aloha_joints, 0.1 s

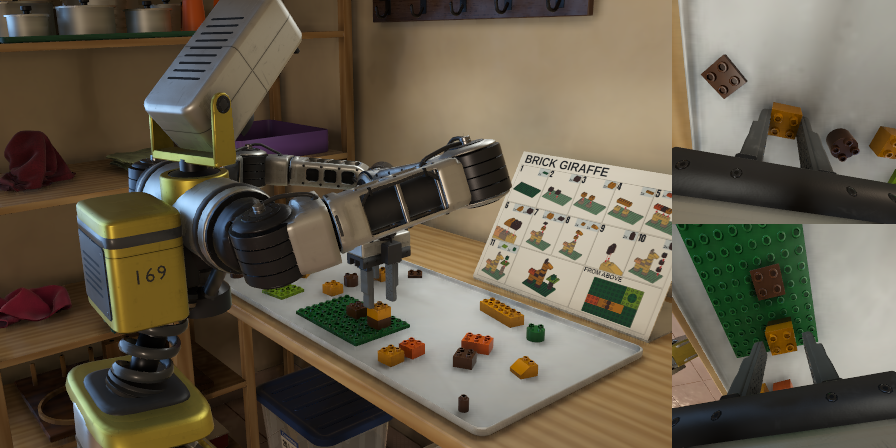R joints 105 19 -106 109 -80 75 -7, 367 -22 66, 1 0 -100, 100 6 1, 42. L joints 85 34 -91 78 -93 86 -44, 527 189 24, 0 0 -100, -100 -4 0, 30. Torso joints 324. Base. Camera -346 -1005 549, 52 81 -27, 84 -54 -3
[1.483, 0.597, -1.580, 1.359, -1.632, 1.500, -0.764, 0.28, 1.831, 0.326, -1.856, 1.898, -1.403, 1.308, -0.117, 0.38, 0.324, 0.000, 0.000, 0.000]

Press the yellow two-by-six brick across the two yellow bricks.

[1.482, 0.596, -1.581, 1.356, -1.633, 1.499, -0.765, 0.00, 1.854, 0.362, -1.828, 1.808, -1.352, 1.364, -0.211, 0.38, 0.324, 0.000, 0.000, 0.000]
